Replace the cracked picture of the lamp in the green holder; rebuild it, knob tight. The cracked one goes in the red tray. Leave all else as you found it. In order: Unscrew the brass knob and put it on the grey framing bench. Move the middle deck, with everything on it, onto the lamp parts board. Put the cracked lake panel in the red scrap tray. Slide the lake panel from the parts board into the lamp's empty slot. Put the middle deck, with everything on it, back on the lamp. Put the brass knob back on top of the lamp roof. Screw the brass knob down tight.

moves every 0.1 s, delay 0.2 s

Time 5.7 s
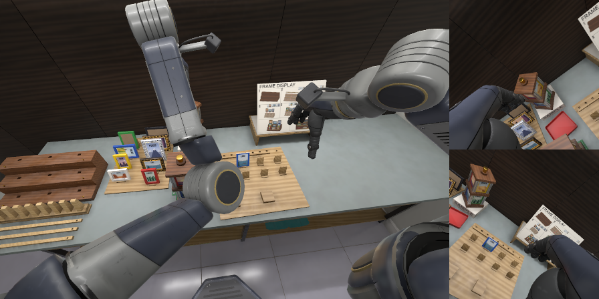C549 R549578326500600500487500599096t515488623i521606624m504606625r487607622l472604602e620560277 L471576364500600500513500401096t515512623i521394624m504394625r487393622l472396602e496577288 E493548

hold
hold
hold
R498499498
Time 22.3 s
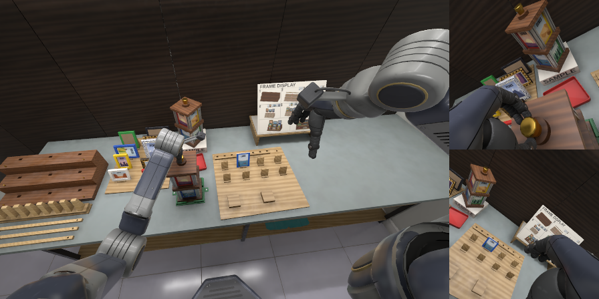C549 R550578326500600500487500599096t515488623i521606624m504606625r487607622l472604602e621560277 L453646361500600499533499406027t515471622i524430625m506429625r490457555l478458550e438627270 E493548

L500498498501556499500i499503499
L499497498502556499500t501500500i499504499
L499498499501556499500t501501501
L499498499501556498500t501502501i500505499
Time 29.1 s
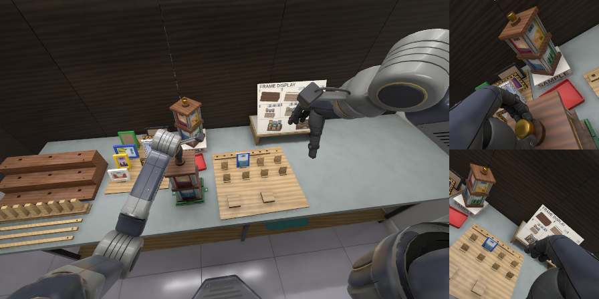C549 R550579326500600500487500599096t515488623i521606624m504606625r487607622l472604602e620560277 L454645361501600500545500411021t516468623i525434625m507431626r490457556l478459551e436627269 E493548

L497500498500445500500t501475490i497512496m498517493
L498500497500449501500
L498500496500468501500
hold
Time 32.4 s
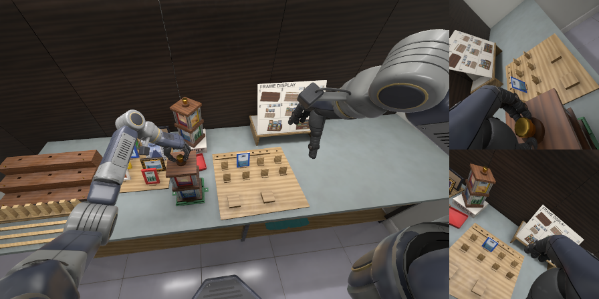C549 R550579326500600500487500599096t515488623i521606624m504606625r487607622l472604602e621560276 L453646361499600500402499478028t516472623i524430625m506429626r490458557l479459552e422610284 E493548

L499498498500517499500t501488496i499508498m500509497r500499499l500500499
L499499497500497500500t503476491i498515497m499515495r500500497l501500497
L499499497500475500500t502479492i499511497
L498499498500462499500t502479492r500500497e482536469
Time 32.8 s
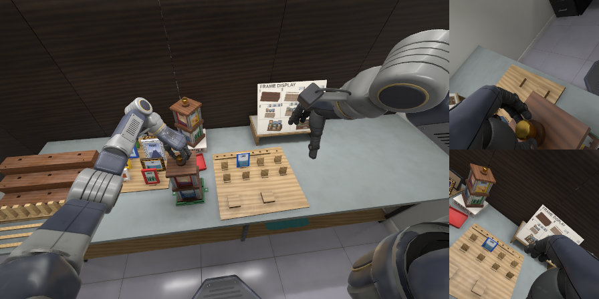C549 R550579325500600500487500599096t515488623i521606624m504606625r487607622l472604602e621560276 L453645361500600500404500528025t515471624i524431625m506430626r490460566l479461559e427596296 E493548

L498499498501454499500t502478492i499509497m500514494r500500497l501500497
L499499498501448500500t503476490i498512496m500516493
L499499499500445500500t503473488i498514495m500518492r500500497
L498499500500445500500t503470486i498516495m500520491r500500497l500500498
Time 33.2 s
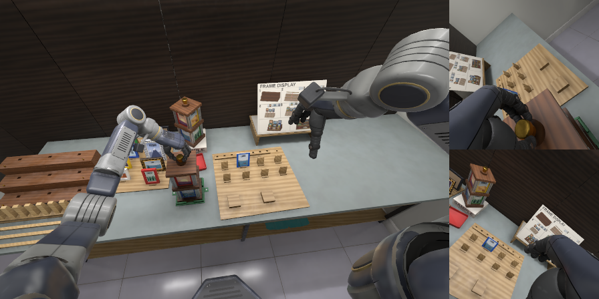C549 R550578325500600500487500599096t515488623i521606624m504606625r487607622l472604602e621560276 L454645360500600500403500478021t515468623i524433625m505431626r490460562l479461556e421610283 E493548

L498499500501445500500l500500498
L498499500501445500500r500499498l500499498
L498499500501445499500t502471487i497515495m499519492
L498499500501445500500
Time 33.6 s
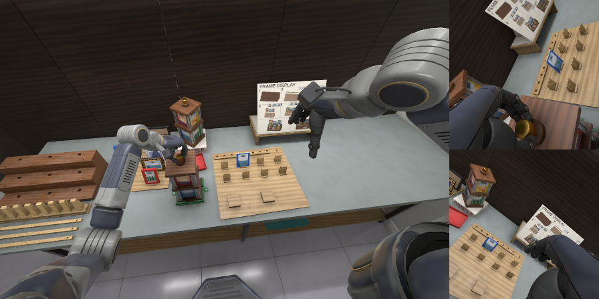C549 R550578326500600500487500599096t515488623i521606624m504606625r487607622l472604602e621560277 L453645361499600500451500413021t516468623i524434625m507431625r490460559l479461553e425624269 E493548

L498499500500445500500t502473488i498514495m499518492r499499499l500499499
L497499499500445500500
L497499499500445501500e521485527
L497499499500445501500t502473489i497513496r500499499l500499499
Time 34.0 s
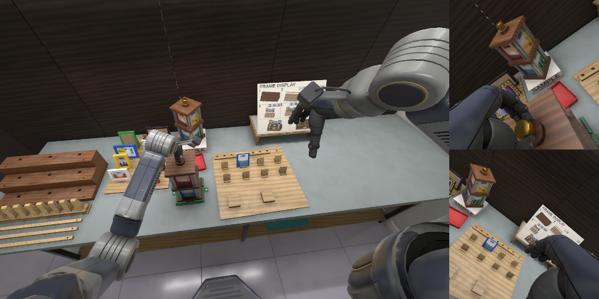C549 R550578326500600500487500599096t515488623i521606624m504606625r487607622l472604602e620560277 L454645361501600500531500405021t516468623i524434625m506431625r490459557l479460552e434627269 E493548

L497499498501445501500
L498499497501447500500t501476491i498511497m499515494
L498499496500464500500t500490497i500505499m500506498
Lt500501500i501500500m500499500r500501501l500501501
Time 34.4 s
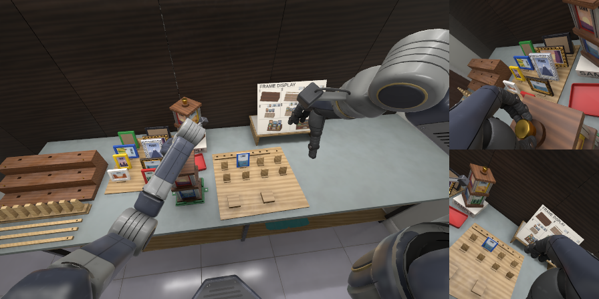C549 R549579326500600500487500599096t515488623i521606624m504606625r487607622l472604602e620560276 L453645361500600501592500460021t516468623i524434624m506432625r490458556l478458551e445619282 E493548

Lt500501500i500498500m500498500
L497500497500500500500t499502500i500497500m500497500
Li500497500
L498500499500502500500i500499500m500499500
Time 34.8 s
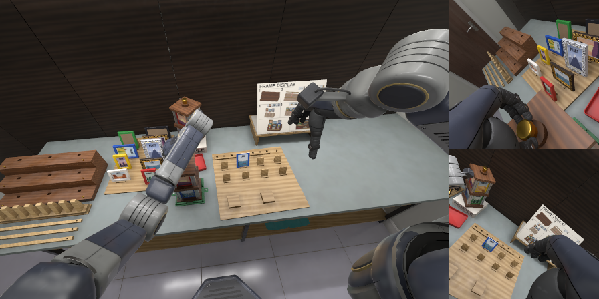C549 R549579325500600500487500599096t515488623i521606624m504606625r487607622l472604602e620560276 L453645360500600501600500491026t517473624i525433625m506431625r490459557l478459551e450614287 E493548

L498500500500519500500t498496499i500501500
L498501500500541500500t499495498e473522477
L498501498500553500500t499495498
L498500497500556499500t499495498
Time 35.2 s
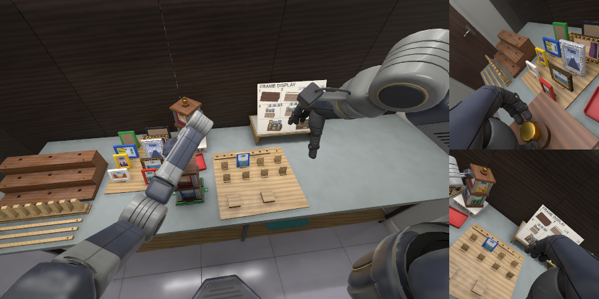C549 R549579326500600500487500599096t515488623i521606624m504606625r487607622l472604602e620560276 L453645361500600501598501480031t516476624i525431625m506429625r490459557l478459552e449615286 E493548

L498500497500557499500t498495499
L499499498500557500500
L501499499501556500500
L502499500501556499500t501500500i500502499e476500490
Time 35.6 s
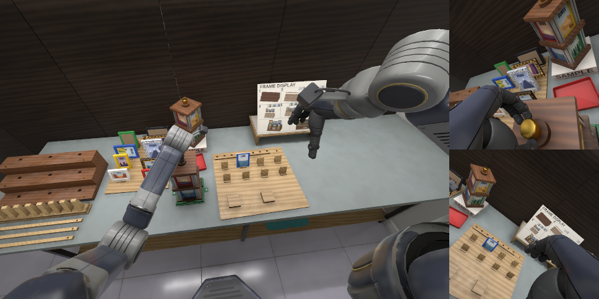C549 R549578326500600500487500599096t515488623i521606624m504606625r487607622l472604602e621560277 L453645361500600500554499416028t516473623i525431625m506429625r490459557l478459552e437625272 E493548

L501499499501556499500t501502501i500503499
L500498498502556499500i500504499
L500497498502556499500
L500497498501556499500i499505499
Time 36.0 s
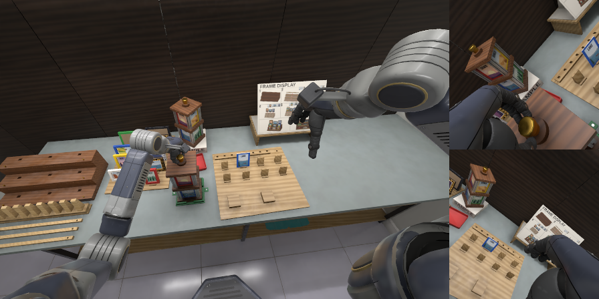C549 R550579326500600500487500599096t515488623i521606624m504606625r487607622l472604602e621560276 L453646361499600498474498404027t515471623i525430625m506429625r490459557l478459552e427625268 E493548

L499497499501556498500
L499497499501555498500t499501501i498500500r500501507l501501506
L500497499501552498500t499499501i499498501r500501509l501502508
L500497499501548499500t500498501
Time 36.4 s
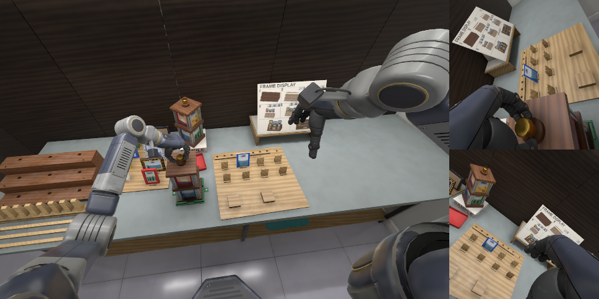C549 R550578326500600500487500599096t515488623i521606624m504606625r487607622l472604602e621560276 L453646361499600499411498455028t516473623i525431625m506429625r490459557l478459552e421614279 E493548

L500497499501538499500t500499500m500501500
L500498498501519499500t501490497i499505499m500506498r500499499l500499500
L499499498500498500500t502478492i499512497m500513496r500500497l500500498
L498500498500476500500t503470488i498516496m499517494l501500497
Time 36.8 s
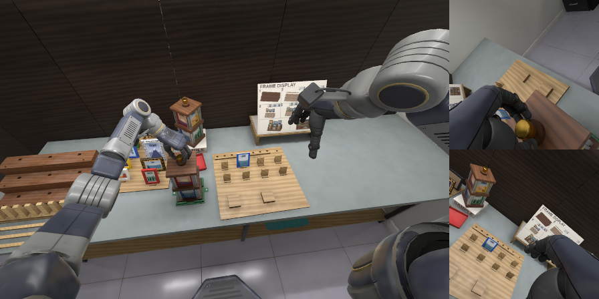C549 R550579326500600500487500599096t515488623i521606624m504606625r487607622l472604602e621560276 L453645361500600500403500524028t515472624i524429625m506428625r490460566l479461559e425597295 E493548

L499499497501462499500r500500497l501500497
L499499497501453499500t504470488i498514496m499517494r500500497
L499499499500448500500t504468486i498516495m500519493r500500497l501500498e493538461
L499499499500446500500m500519492r500500497l500500498
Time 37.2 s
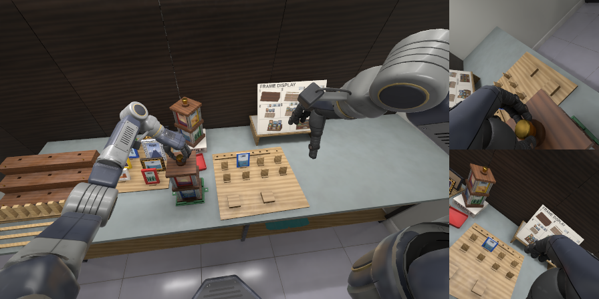C549 R550578325500600500487500599096t515488623i521606624m504606625r487607622l472604602e621560276 L453645360500600501400500496021t515468623i523433625m506430625r490460563l479461557e422605288 E493548

L499500500500445500500t503470486l500500498
L498500500500445499500t503471487i498515495r500499497l500500498
L498500500501445499500t502472487m499518493l500499498
L498500500500445500500
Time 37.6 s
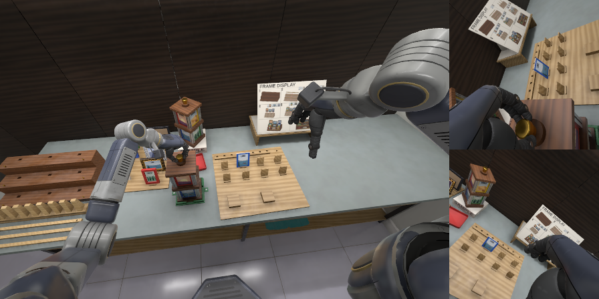C549 R550578326500600500487500599096t515488623i521606624m504606625r487607622l472604602e621560277 L454645361499600500434500425021t516467623i524433625m506430625r490460559l479461554e422621272 E493548

L497500500500445500500t502473488i498514495m500517493r499499499l500499499
L497500500500445501500
L497500499500445501500
L496500499500445500500t502470487r500499499l500499499e522485528
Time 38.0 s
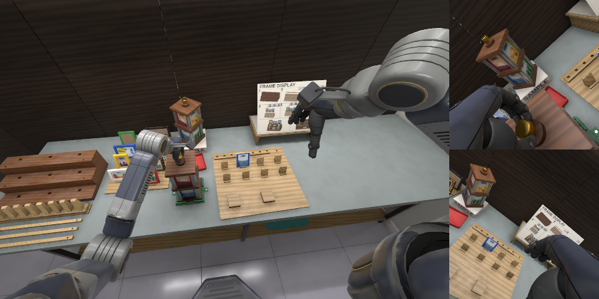C549 R550578326500600500487500599096t515488623i521606624m504606625r487607622l472604602e620560277 L454645361501600500511500401021t516468623i524433625m506431625r490459557l479460552e431627268 E493548

L496500499500445500500e524479532
L496500498500445501500e528475534
L498501498500447500500
L499500497500464500500
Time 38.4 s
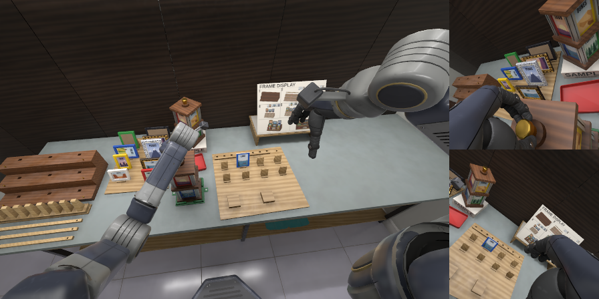C549 R549579326500600500487500599096t515488623i521606624m504606625r487607622l472604602e620560276 L453645361501600500581500442021t516468623i524433624m507431625r490458556l478459551e441621279 E493548

L498500496499486501500
hold
L497500496500500500500
hold
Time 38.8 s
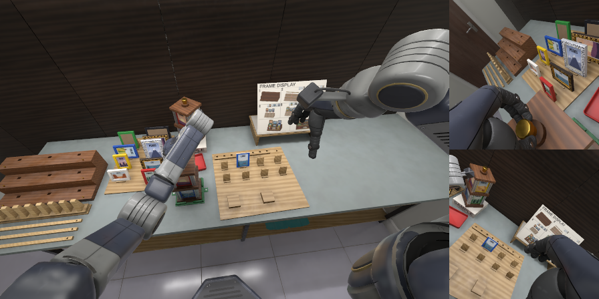C549 R549579325500600500487500599096t515488623i521606624m504606625r487607622l472604602e620560276 L453645361500600501600500491021t516468623i524433624m507431625r490458556l478459551e449613287 E493548

hold
Lt502474489i498512496m499515494r500499499
L497501498t500489497i499505499m499507498
Lt500501500i500499500m500499500r500501500
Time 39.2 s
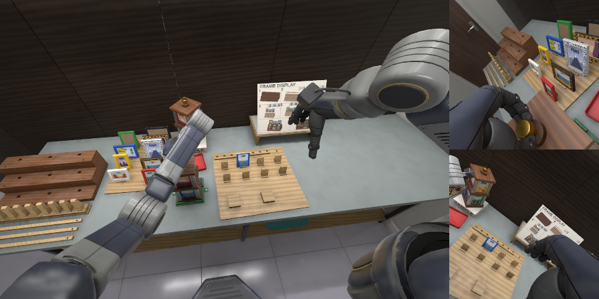C549 R549578325500600500487500599096t515488623i521606624m504606625r487607622l472604602e620560276 L454644361500600501600501491021t516468623i524433624m507431625r490458556l478459551e450613288 E493548

Lt500502500i500498500m500498500r500501500
Lt499502500i500497500m500496500
Li500497500m500497500
L497500498500502499500t498498499i500499500m501500500
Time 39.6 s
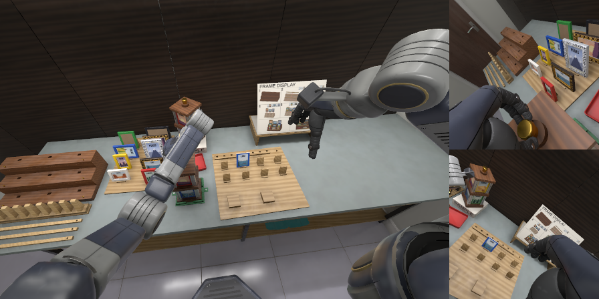C549 R549579325500600500487500599096t515488623i521606624m504606625r487607622l472604602e620560276 L453645361499600501600501491026t518472624i525432625m507430625r490458556l478459551e450613288 E493548

L497500499500519499500t498496499i500501500m500502500
L498501500500541500500i500502500
L498501499500553500500t498494498
L498500497500556500500
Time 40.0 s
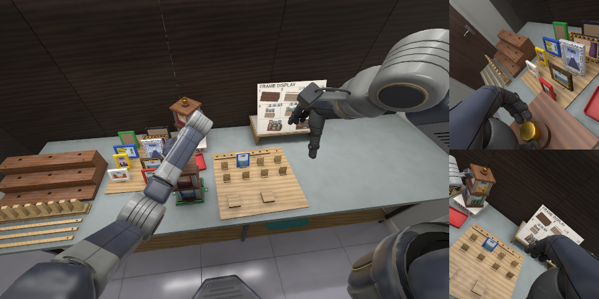C549 R549579326500600500487500599096t515488623i521606624m504606625r487607622l472604602e620560276 L453645361500600501598500480032t517476624i525430625m507429625r490458556l478459551e448615286 E493548

L498499498500557500500t499494498e471517470
L499499499500557499500
L501499500501556499500
L502499500502556499500t500498500
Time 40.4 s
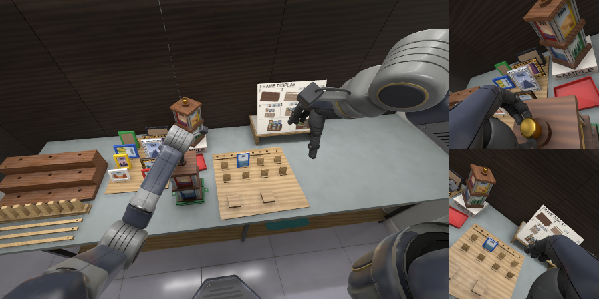C549 R549578326500600500487500599096t515488623i521606624m504606625r487607622l472604602e621560277 L453645361499600499554500416027t515472623i525431625m507430625r490458556l478459551e436625273 E493548

L501498499502556499500
L500497499501556499500i499503499
L500497499501556499500t500500501
L500497499502556499500t500501501i499504499
